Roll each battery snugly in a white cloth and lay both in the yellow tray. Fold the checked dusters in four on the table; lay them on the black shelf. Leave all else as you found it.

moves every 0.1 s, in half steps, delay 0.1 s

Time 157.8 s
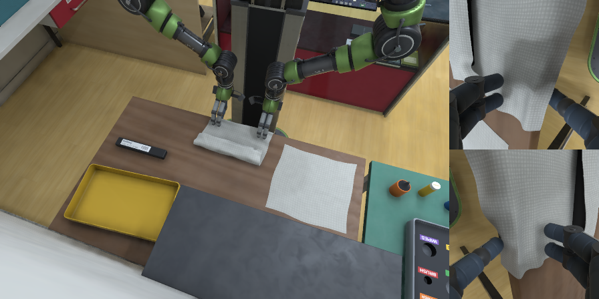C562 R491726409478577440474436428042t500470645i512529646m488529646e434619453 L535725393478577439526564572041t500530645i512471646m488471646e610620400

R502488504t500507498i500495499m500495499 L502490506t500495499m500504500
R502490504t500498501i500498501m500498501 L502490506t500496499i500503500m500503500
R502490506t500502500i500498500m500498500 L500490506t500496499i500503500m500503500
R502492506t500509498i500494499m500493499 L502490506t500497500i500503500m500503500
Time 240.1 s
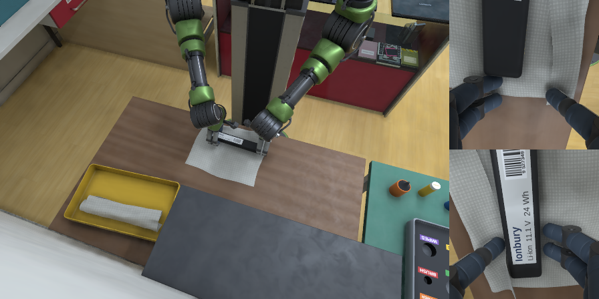C562 R490722389500600500464501407040t500471645i512528647m488528647e469627447 L535722378500600500535500594045t500532646i512469647m488469647e583627414

R500504502t500498500i500502500m500503500 Lt500502500i500498500m500498500
L502504504
R500502506t500495500i500506500m500507500 L502502506t500505500i500496500m500496500
R502502506t500495500i500506500m500507500 L502502506t500505500i500495500m500496500
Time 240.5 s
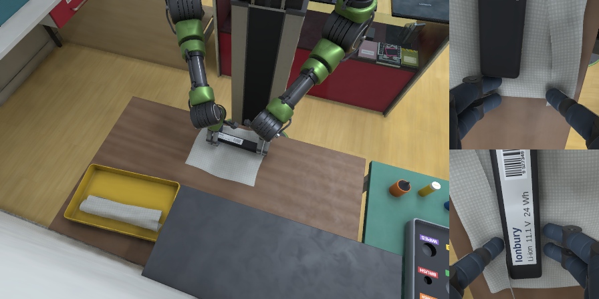C562 R490723389500600500464500407042t500470645i512528647m488528647e469627447 L535723378500600500535500594047t500532645i512468647m488468646e583627414

R502502508t500493500i500509500m500510500 L502502508t500508500i500493500m500494500
R502502508t500493500i500508500m500509500 L502502506m500494500
R502502508t500492500i500510500m500511500 L504502506t500508500i500493500m500492500
R502502508t500493500i500509500m500509500 L502502506i500494500
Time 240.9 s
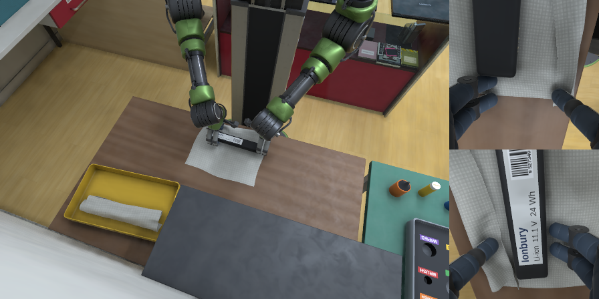C562 R490723390500600500464501407056t500463645i512535646m488536646e469627448 L535723379500600501535499594058t500539645i512463646m488464646e584627415

R502502508t500492500i500510500m500510500 L502502506t500506500i500492500m500492500
R502502508i500508500m500508500 L502502506
R502502508t500495500i500509500m500509500 L502500506t500505500i500492500m500492500
R502502508t500499500i500507500m500507500 L502502506
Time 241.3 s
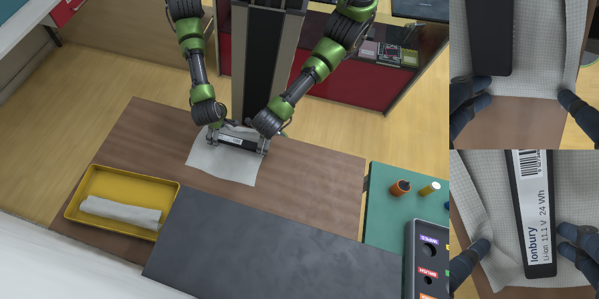C562 R490723391500600500464500407072t500455645i512544646m488544646e468627449 L535723380500600500535500594070t500545645i512457646m488458646e585626415

R504500508t500499500i500508500m500508500 L502502504t500505500i500493500m500493500
R504502508 L502502504t500503500
Rt500497500i500508500m500507500 L502502504t500504500i500494500m500494500
R502502506i500505500 L502502506i500496500
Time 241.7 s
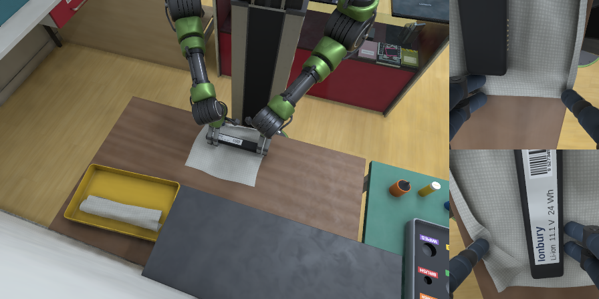C562 R491723392500600500464500407080t500454645i512550646m488551646e468627450 L536723381500600500535500594079t500549645i512452646m488453646e585626416

R502502508t500494500i500507500m500507500 L502502506t500504500i500495500m500494500
R502502508t500494500i500505500m500505500 L502502506t500502500m500495500
R502502508t500493500i500506500m500506500 L502502506t500501500i500495500m500495500
R502502508t500496500 L502502506t500499500i500497500m500496501
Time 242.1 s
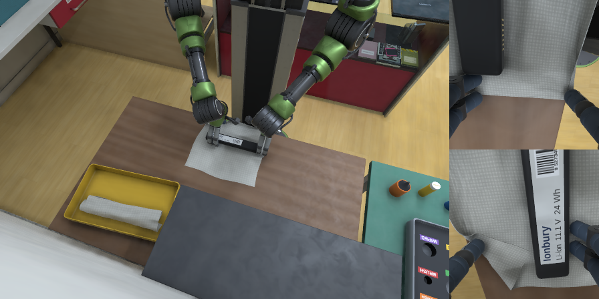C562 R491723393500600500464500407091t500448645i512556646m488556646e468627451 L536723382500600500535500594087t500552645i512448646m488447646e586626416

R504502508t500496500i500506499m500506499 L502502506t500501500i500496500m500496501
R504502508i500504499 L504502506
R504502508t500496500i500505499m500505499 L504502506t500503500m500497500
R502502508t500496500i500504500m500502500 L504502506i500501500
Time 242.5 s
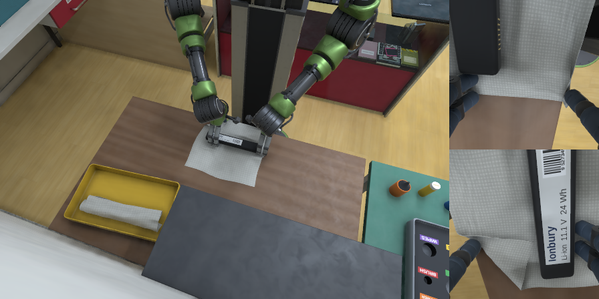C562 R492723394500600500464500407100t500444645i512560646m488561646e468626452 L536723383500600500535500594092t500553645i512444646m488444647e587626417

R502500508t500493500i500505500m500501501 L502502506t500504500i500500501m500497500
R502500508t500495500 L502502506
R504502510t500495500i500505500m500502501 L502502508t500504500i500498500m500497500
R504502510i500500501m500501501 L504502508i500499500
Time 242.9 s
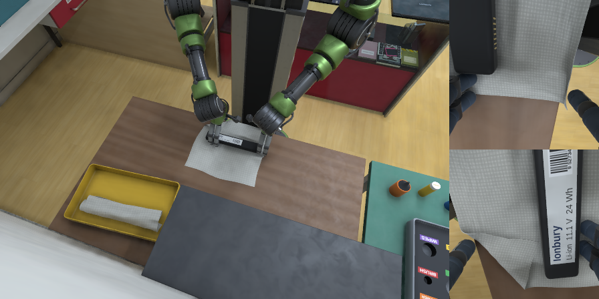C562 R492723396500600500464500407110t500438646i512565646m488564646e467626452 L537723384500600500535500594098t500556645i512443647m488441647e587626417

R504502510i500497501 L504502508m500499500
Rm500498501 L502500506m500501500
Ri500496501m500496501
Ri500496501 Lm500503500
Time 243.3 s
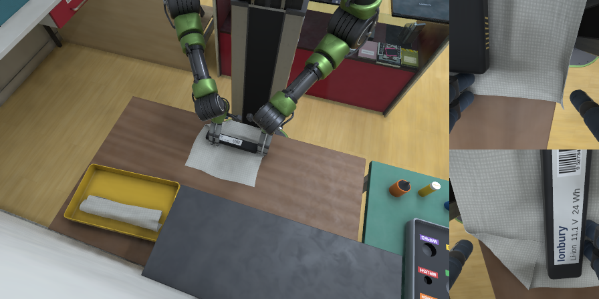C562 R493723397500600500464500407114t500435646i512566646m488567646e467626453 L537723384500600500535500594101t500559645i512441646m488439646e588626418

Ri500495501m500495501 Li500502500
Rm500495501 Li500503501m500503501
Ri500495501m500495501 Lm500503501
Rm500495501 Lm500503501
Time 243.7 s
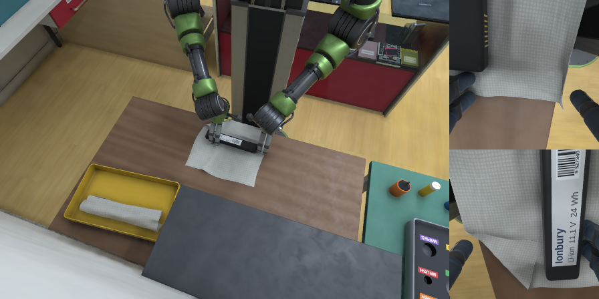C562 R493723397500600500464500407112t500435646i512564646m488565646e467626453 L537723385500600500535500594100t500559645i512442646m488441646e588626418

hold
Rt500501500i500497501m500497501 Lm500503500
R498498504500500500500m500497501 Li500502500
R498490504i500498500m500498500 Lm500503500
R496482504496498502500t500504501i500496501m500496501
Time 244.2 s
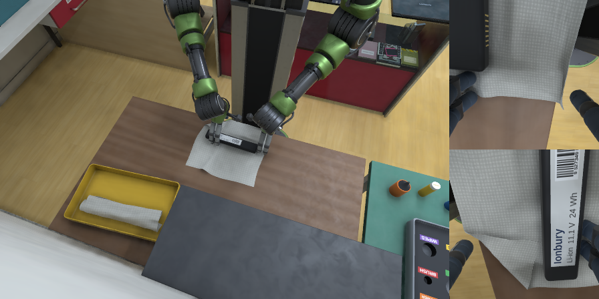C562 R493723397500600500464500407110t500436646i512563647m488563647e467626454 L537723384500600500535500594099t500559645i512442647m488443647e588626418

R496472502494498502500t500509502i500493501m500493501
R496470502490500504500t500516502i500488502m500488502
R496470500488500504500t500515501i500488501m500489501
R494476498488500504500t500518499i500485500m500486500
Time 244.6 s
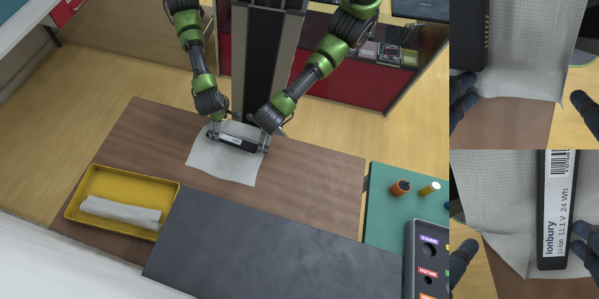C562 R492719397499600497465497406095t500444647i512557648m488556648e465626457 L537723384500600500535500594098t500559645i512443647m488443647e588626418

R494484494488500504500t500511498
R492490490488500504500t500490498i500506498m500506498 Lm500501500
R492492486488500506500t500489499i500506499m500506499
R490494480488500504500t500489499i500508499m500508499 Li500501500
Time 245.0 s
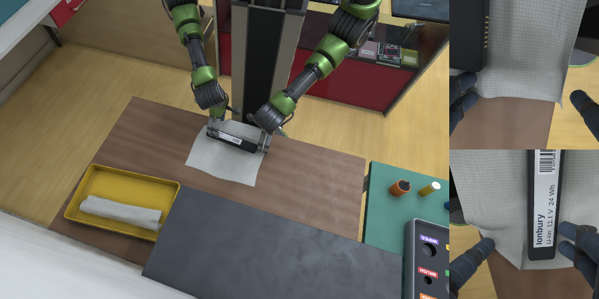C562 R491716396497599490465489407070t500458646i512545648m488545648e464625461 L537723385500600500535500594098t500559645i512443647m488443647e588626418

R490494478488500504500t500498500i500501500m500500499 Lm500500501
R488496476488500504500
R490496476490500504500t500503500i500497500m500497500
R490498478490500504500t500506500i500496500m500497500 Li500499500
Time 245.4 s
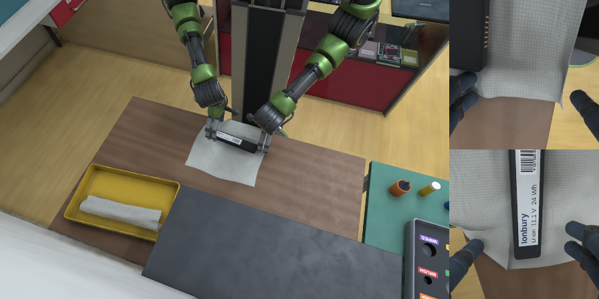C562 R489715392494598483465482408086t500448646i512551647m488550646e464624462 L537723385500600500535500594098t500559645i512443647m488443647e588626418

R492498478490500504500t500502500i500498500m500496500 Li500499500
R492502482488500504500t500503500i500498500
R494508488490500504500t500509500i500493500m500491500
R496516492490500504500t500501500i500499500m500499500
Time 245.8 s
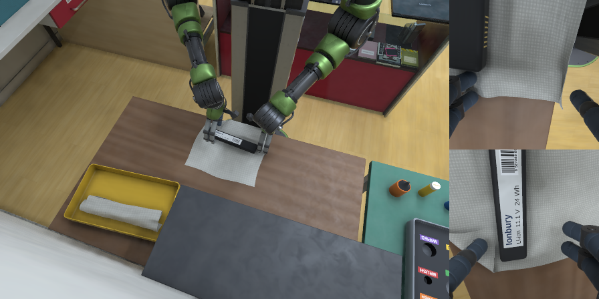C562 R487715389492597478466476409079t500452646i512548647m488547646e464624462 L537723385500600500535500594098t500559645i512443647m488443647e588626418

R498522496492500504500t500508500i500494500m500493500 Lm500499500
R498522496492500502500t500499500i500498500m500501500
R498518498 Lm500499499
R500512498m500502500
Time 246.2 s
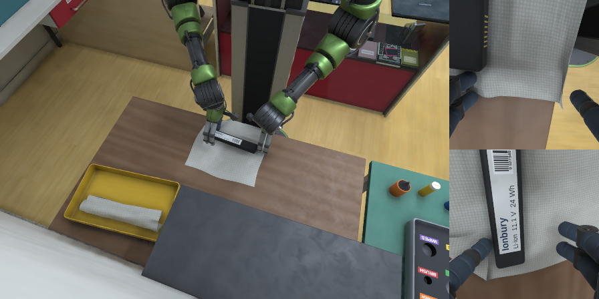C562 R487718387490596473466471410068t500458646i512543647m488541646e464624462 L537723385500600500535500594099t500559645i512443647m488443647e588626418

R500506500
hold
hold
R500502504t500499500
R498502510
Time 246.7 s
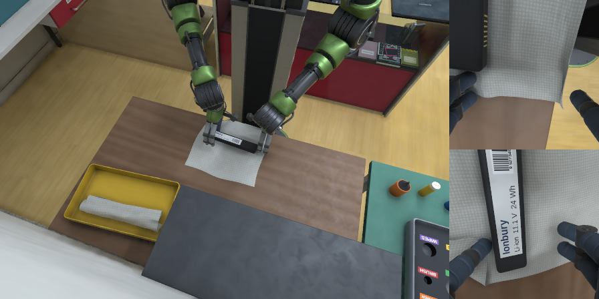C562 R487719387490596472466470411070t500457646i512543647m488543646e464624462 L537723385500600500535500594099t500559645i512443647m488442646e588626418

R498502516
R496502520
R496504522t500498500
R494504520t500497500
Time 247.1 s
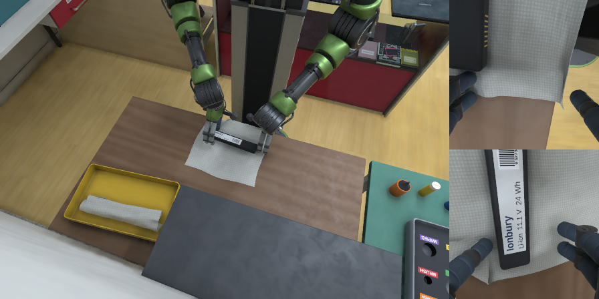C562 R486719389490595472466470411068t500458645i512543647m488543646e463624463 L537723385500600500535500594099t500559645i512443647m488442646e588626418

R494504522
R494504522t500496500
R494506522t500495500
R494506522t500494500
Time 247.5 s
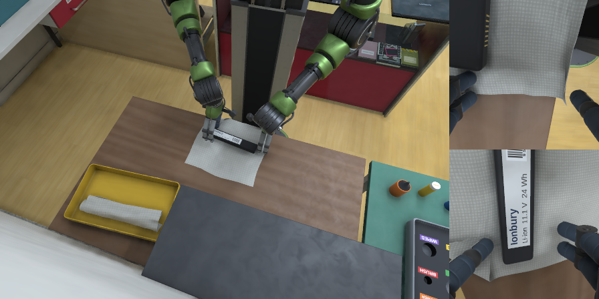C562 R486720392490595472466470411068t500459645i512543647m488543646e462623465 L537723385500600500535500594099t500559645i512443647m488442646e588626418

R494506522
R494506524t500493500
R494506524t500492501
R494506524
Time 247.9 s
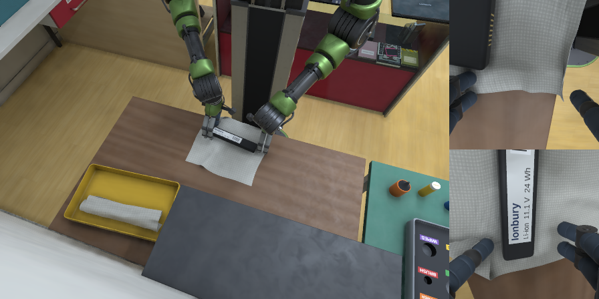C562 R485720395490596472466470411067t500459645i512543647m488543646e462623468 L537723385500600500535500594099t500559645i512443647m488442646e588626418

R496506522t500491501 Lm500501500
Rt500491500 Lm500501501
Rt500490500
hold
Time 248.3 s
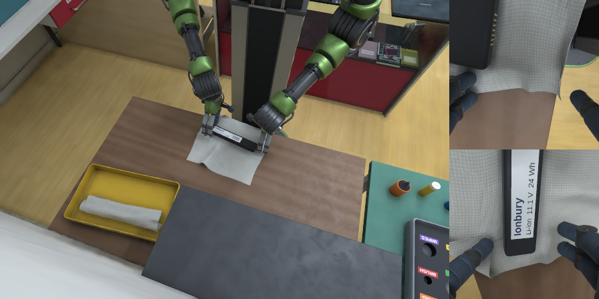C562 R485719397490596472466470411068t500458645i512543647m488543646e461622470 L537723385500600500535500594099t500559645i512443647m488442646e588626418

Rt500489500
hold
Rt500496501
R498508506502498502500i500498500m500498500
R498510508506494500500t500500501i500496499m500496500
R500512506510492500500t500503500i500497500
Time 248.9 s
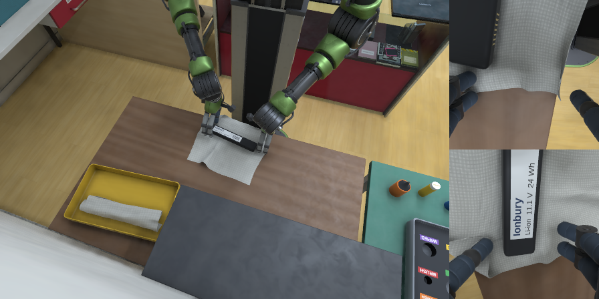C562 R485720397490596473466471410068t500458645i512543647m488543646e461622470 L537723385500600500535500594099t500559645i512442647m488443647e588626418

R500512506510492498500i500497500
R500510504512492498500t500503500i500497500m500497500
R500510502512492498500t500507499i500493499m500493499
R500510502514492498500t500501500i500499500m500499500
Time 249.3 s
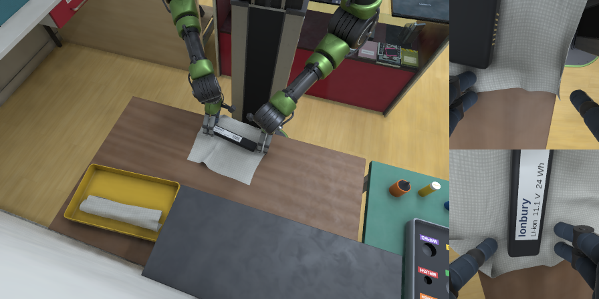C562 R485720398493597478469477408059t500463645i512539647m488539646e462623467 L537723385500600500535500594099t500559645i512442647m488442647e588626418

R500510500514494498500t500498500i500498500m500498500
R500508498516494496500t500495502
R500510500516494496500
R500510500518494496500t500494502
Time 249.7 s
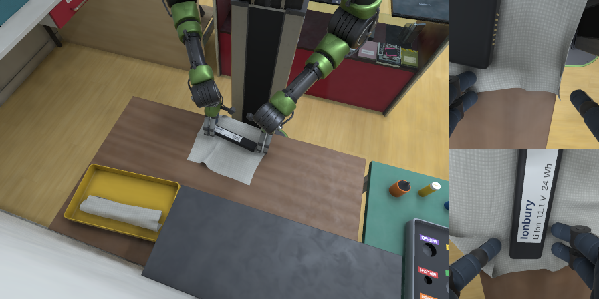C562 R486722398495599486472485405052t500467644i512536646m488536646e464624463 L537723385500600500535500594099t500559645i512442647m488442647e588626418

R500512502518494496500i500499500m500499500
R500512502520494496500t500493501
R500512502520496496500 Lm500500499
Rt500492501
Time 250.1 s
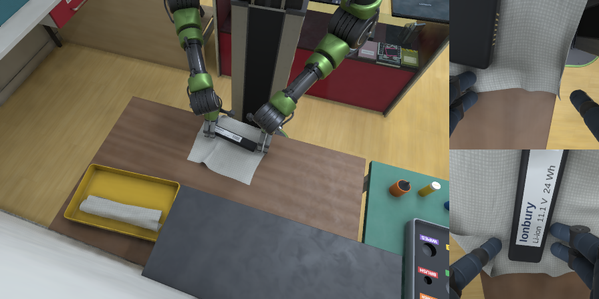C562 R486722398499600496475496403051t500467645i512535646m488535646e467625457 L537723385500600500535500594099t500559645i512442647m488443647e588626418

Rt500492501
hold
R500508506502498500500t500498500
Rt500505499i500497500m500497500
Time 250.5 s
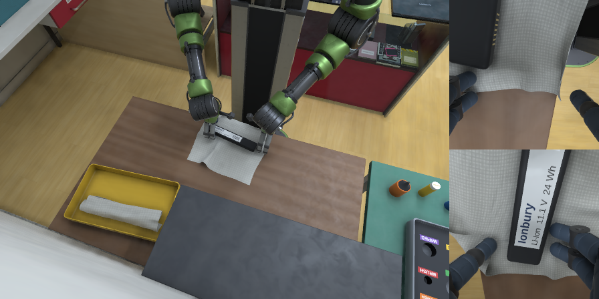C562 R486723398500600501476501403057t500462646i512535646m488535646e468626454 L537723385500600500535500594099t500559645i512442646m488443646e588626418

Rt500510499i500494500m500494500
R500506502t500513497i500491499m500491499
R502504496502496500500t500509499
R502504490504492498500i500494500m500495500
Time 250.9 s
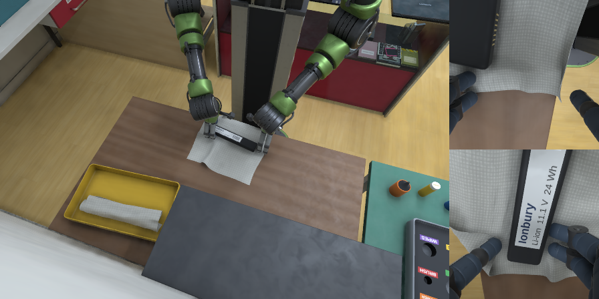C562 R486723398499600501477501403045t500470644i512532646m488531646e468626454 L537723385500600500535500594099t500559645i512442646m488443646e588626418

R504502486504490498500t500499501i500498501m500499501
R504504482502490498500t500497501i500500501m500503501
R506504480502490500500t500498501m500503501 Li500501500
R506504478502490500500
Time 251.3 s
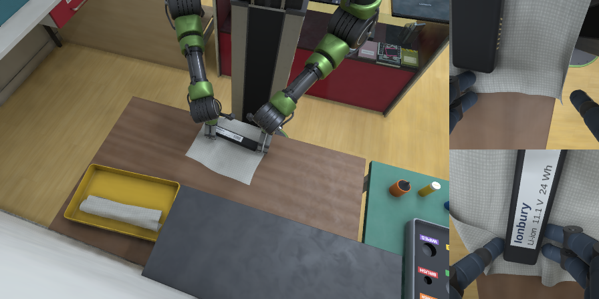C562 R486723396500600502481502402039t500471645i512527645m488526645e468627451 L537723385500600500535500594099t500559645i512442646m488443646e588626418

R504504478502490500500
R504504478502490498500 Lm500500501
R504504478502490498500 Li500501501
R504504480502490500500
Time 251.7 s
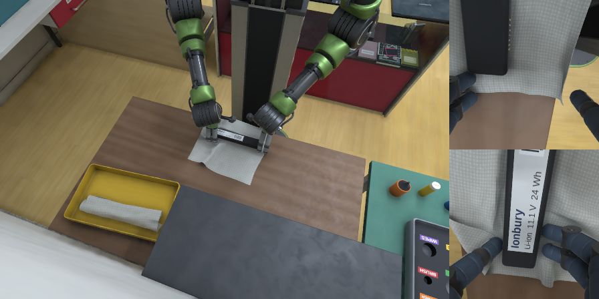C562 R487723392500600503486503401041t500469645i512527645m488526645e469627447 L537723385500600500535500594099t500559645i512442646m488443646e588626418

R504504480500490500500
R504504482 Li500501500
hold
hold
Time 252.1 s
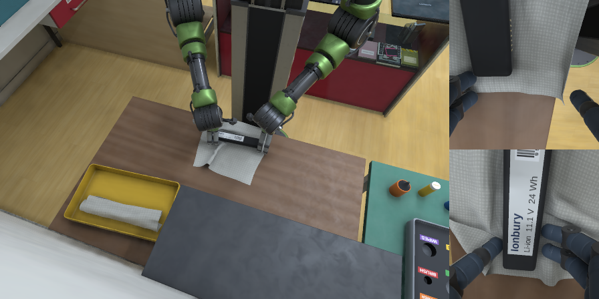C562 R487723389500600503491503400040t500469645i512526645m488526645e469627444 L537723385500600500535500594099t500559645i512442647m488443647e588626418

hold
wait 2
Rt500501500
R500502504500498498500t500501500m500504501
R498502508t500498500i500506501m500506501
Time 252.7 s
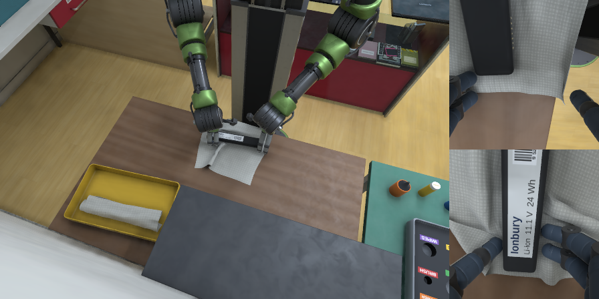C562 R487723389500600503492503400040t500469645i512526645m488526645e470627443 L537723385500600500535500594099t500559645i512443647m488443647e588626418

R498502510t500495500i500508501m500508501
R498502512t500496500i500507501 Lm500499500
R496502510t500494500i500510501m500511501 Li500500499
R496502510500498500500t500496500
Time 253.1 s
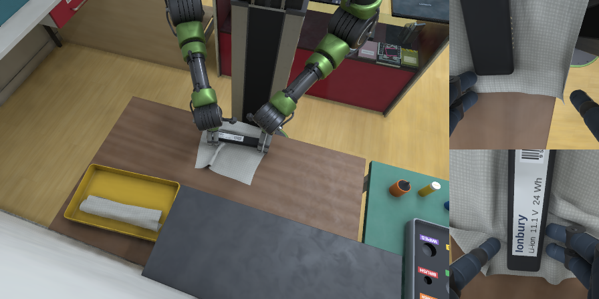C562 R487723390501600503493503400049t500466645i512531646m488531645e469627445 L537723385500600500535500594099t500559645i512443647m488443647e588626418

R496504510t500494500i500512501m500512501 Li500499500
R496504510t500496500i500510501m500510501
R496502508t500495500i500512501m500513501
R496502508t500496500i500511501m500511501
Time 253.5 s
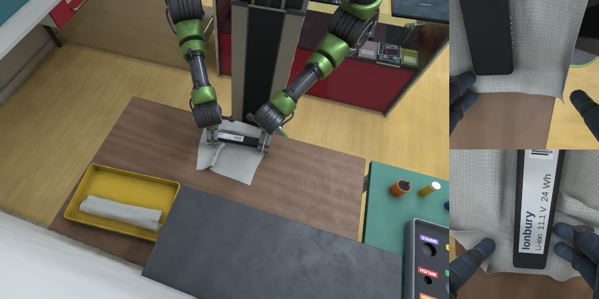C562 R487722391501600502494502400063t500460645i512540646m488540646e469627447 L537723385500600500535500594099t500559645i512442646m488442647e588626418

R496502508t500495500i500512500m500512500
R496504508t500495500i500511500m500510500
R496504508500498500500t500495500i500509499m500508500
R496502508t500494500i500508499m500508500
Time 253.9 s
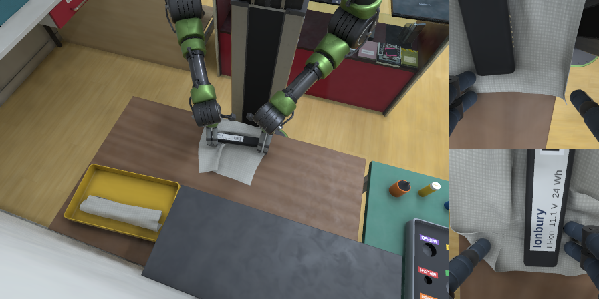C562 R486722393501600502494502400080t500455645i512551647m488552646e469627448 L537723385500600500535500594099t500559645i512442647m488442647e588626418

R496502510m500505500 Lm500500499
R496502510t500495500i500501500m500506499
R496502510i500497501m500503500
R496502508t500495500i500498501m500504500
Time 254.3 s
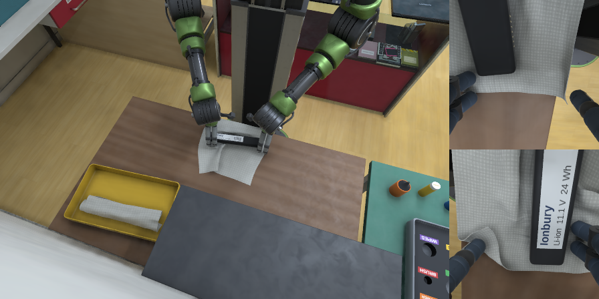C562 R485723394500600502495502400091t500449645i512556646m488558646e468627450 L537723385500600500535500594099t500559645i512442647m488442646e588626418

R496502510502498500500m500502500 Li500501500m500500501
R496502510t500495500i500500501m500503500
R496502512m500501500
R496502512t500495500i500502500m500501500
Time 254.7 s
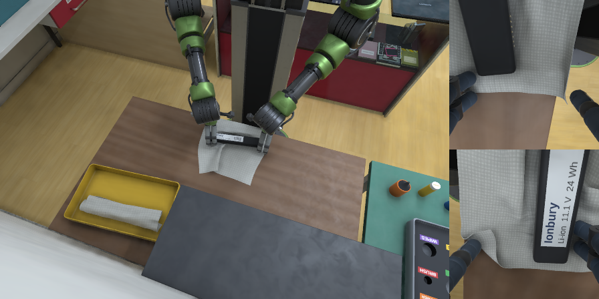C562 R485723395501600502496502400099t500444646i512558646m488561646e468627451 L537723385500600500535500594099t500559645i512442646m488442646e588626418

R496502512m500499500
R498502510t500495500i500502500m500501500
R498502510i500502501
R498502510500498500500t500496500i500503501m500502501
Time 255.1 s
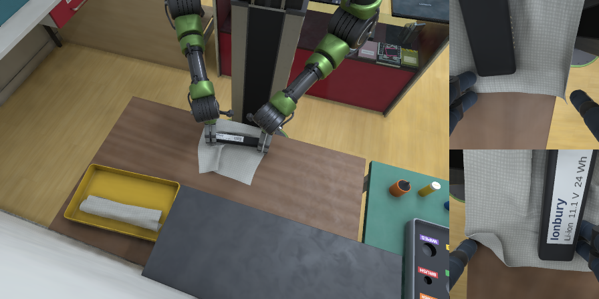C562 R484723397501600502496502400106t500439646i512562646m488562646e468626452 L537723385500600500535500594099t500559645i512443646m488442647e588626418

R498502510t500496500i500503501m500502501
R500502510t500496500i500504501m500504501
R500502508t500496500i500504500m500504500
R500502508t500495500i500505500m500505500
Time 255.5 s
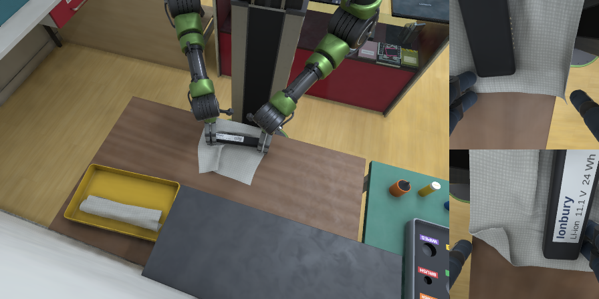C562 R484723398501600501497501400116t500434646i512567647m488566647e467626454 L537723385500600500535500594099t500559645i512443646m488442647e588626418

R500502508m500505500 Lm500501500
R500502510502498500500t500495500i500505500m500506500
R498502510i500504500m500505500
R498502510i500502500
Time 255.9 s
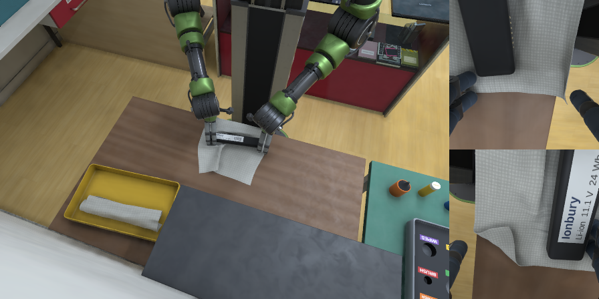C562 R484723399501600501497501400126t500428645i512573646m488573646e467626455 L537723385500600500535500594099t500559645i512443646m488442646e588626418

Rm500501500
R500502504i500498500m500499500
Rm500497500
Ri500497501
Ri500496501m500496501
Rm500496501
